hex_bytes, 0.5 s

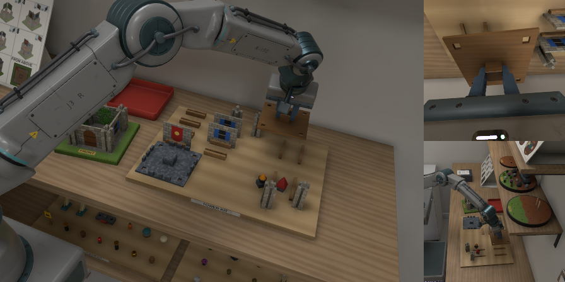R 243 548 812, 11 92 37, -96 0 28, 25. Camera 685, 6 63 78, 100 -9 0

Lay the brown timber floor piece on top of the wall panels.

914DA47567E68037D6FFC
